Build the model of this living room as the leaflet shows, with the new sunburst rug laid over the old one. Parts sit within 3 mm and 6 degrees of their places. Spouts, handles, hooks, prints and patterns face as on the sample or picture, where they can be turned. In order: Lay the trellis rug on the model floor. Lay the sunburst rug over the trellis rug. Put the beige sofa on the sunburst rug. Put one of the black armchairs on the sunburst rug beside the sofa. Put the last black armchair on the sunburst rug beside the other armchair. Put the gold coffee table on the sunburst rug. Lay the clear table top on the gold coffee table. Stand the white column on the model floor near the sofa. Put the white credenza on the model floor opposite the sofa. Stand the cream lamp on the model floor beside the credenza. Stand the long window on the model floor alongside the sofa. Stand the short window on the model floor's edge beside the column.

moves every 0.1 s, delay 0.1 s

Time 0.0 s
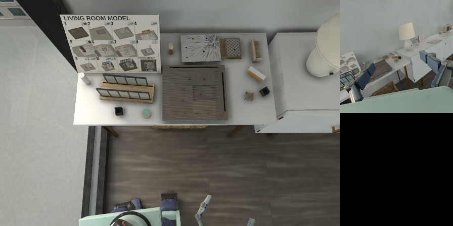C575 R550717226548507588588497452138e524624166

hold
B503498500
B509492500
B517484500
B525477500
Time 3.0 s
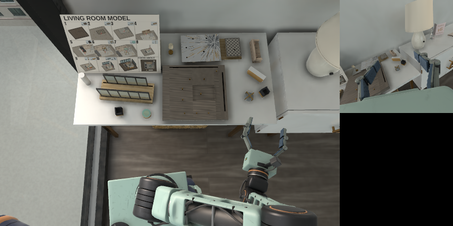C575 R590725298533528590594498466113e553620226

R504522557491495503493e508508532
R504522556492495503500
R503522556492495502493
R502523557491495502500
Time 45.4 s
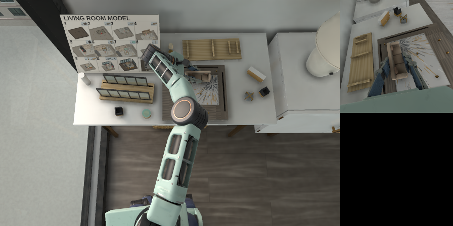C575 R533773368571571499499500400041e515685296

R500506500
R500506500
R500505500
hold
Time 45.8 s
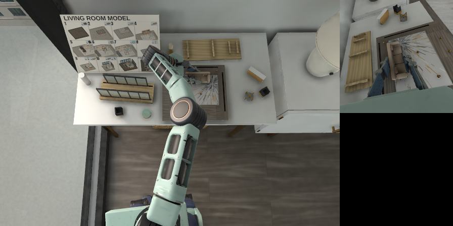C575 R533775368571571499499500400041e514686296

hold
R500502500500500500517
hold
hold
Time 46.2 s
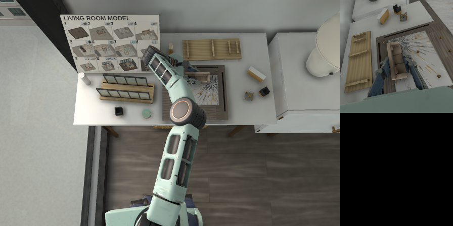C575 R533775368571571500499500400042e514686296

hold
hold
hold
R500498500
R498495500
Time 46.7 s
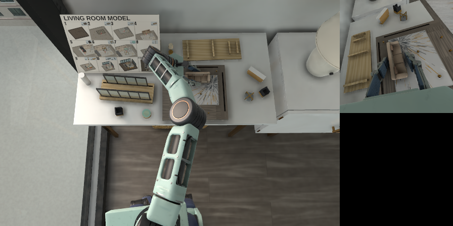C575 R533776368571571500499500400058e514686296

R496491500
R494487500
R494484500
R493483500
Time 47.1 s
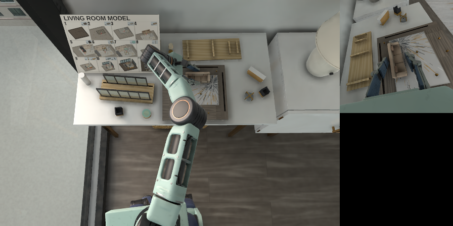C575 R531771368571571500499500400058e514683296

R494484500
R494485500
R497488499
R501490499500499499500
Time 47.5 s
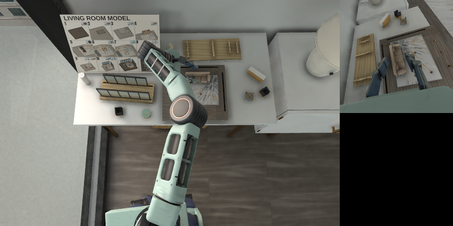C575 R528765368571571500499500400058e514679296

R506493498
R509494497500498499500
R513495496500497499500
R515496495500497499500
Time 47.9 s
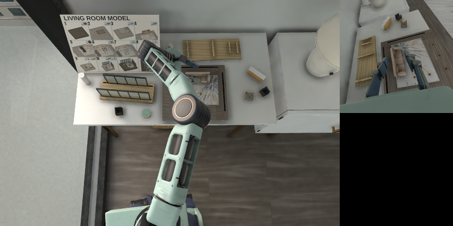C575 R531761367572570502502500400058e518675295

R517497494500497499500e518493492
R520497494500496498500e520494491
R524498493500495498500
R525499493500495498500
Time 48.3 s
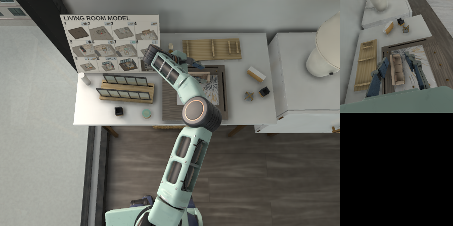C575 R538760365573568505507500400058e524673292

R526500493500495498500
R528500492500495498500
R529501492500495498500
R531501492500494498500
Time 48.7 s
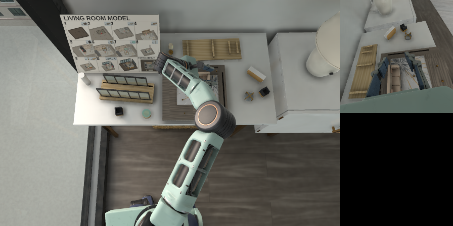C575 R549760362574566511515500401058e533669287

R531503492500494498500
R532503491500494498500
R532503491500494498500
R533504492501494498500e520497483
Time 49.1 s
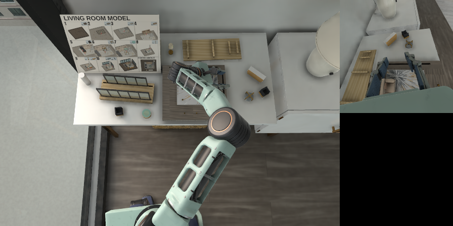C575 R565761358575563519525499403058e543664279

R533505492501495498500e520500483
R532505492501495498500
R531505493501494498500
R532505493501494498500
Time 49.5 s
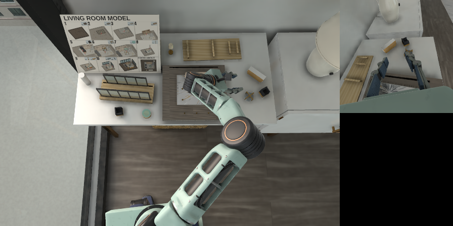C575 R579763354575561526533500406058e551664272

R531506493501495498500
R530507493501495498500
R528507494501495499500
R527507494500495499500
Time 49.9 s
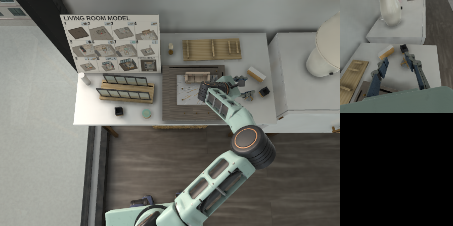C575 R592766351574558533540500408058e557664266

R525508495500495499500
R523508496501496499500
R520508497501497499500
R518508498501497499500
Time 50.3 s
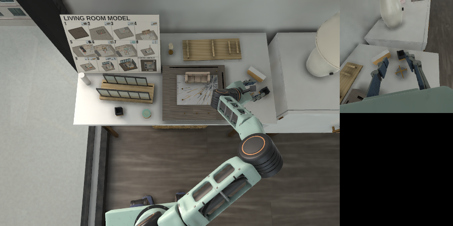C575 R602769349573557537546499411058e560665263

R516508499
R513508499500498499500
R509507500
R505506501
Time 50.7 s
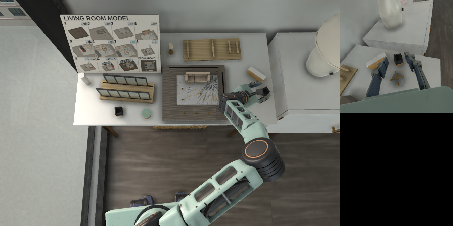C575 R609772348573556540549499413058e562668261

R502504501
hold
hold
hold
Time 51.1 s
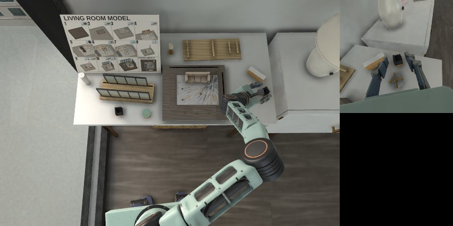C575 R610774349573556540549499413058e562670261

R501502500
R502504501
R503507502501501500500
R504508503
R504509502
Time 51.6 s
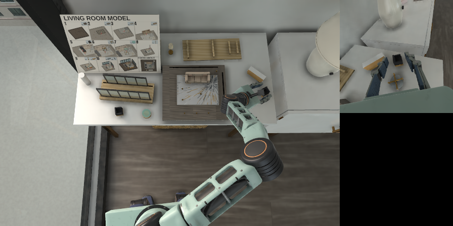C575 R611776349573555540549500413058e562672261

R505510502
R506512503
R506514504
R506513504500501500500
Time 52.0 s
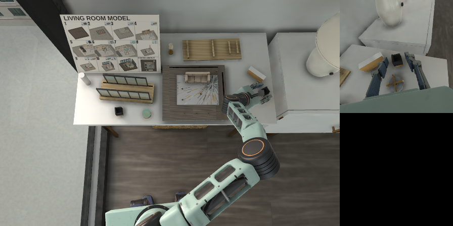C575 R614781351573555540548500412058e562678263

R505512503500501500480
R503507501
hold
hold
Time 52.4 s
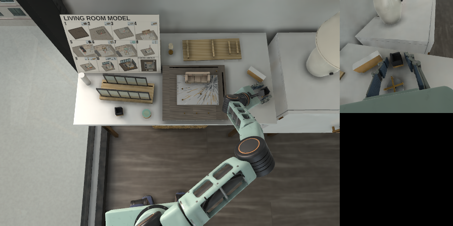C575 R615785352573555539548500412051e561682264

hold
hold
R500500500500500500485
hold
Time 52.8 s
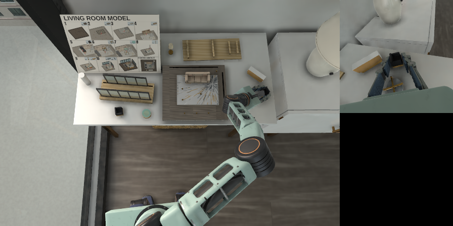C575 R615785351573555540548500412035e561682264

hold
hold
hold
hold
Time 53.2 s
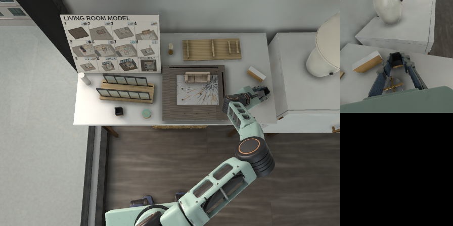C575 R615785351573555540548500412033e561682264

R500498500
R500490499
R498481495500499500500
R488478483500496501500
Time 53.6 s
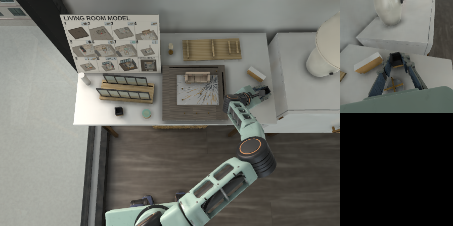C575 R615782351573555540548500412033e562680264

R476477472500492500500e514467472
R461479471500488500500
R448482477500484500500
R441485484500482500500
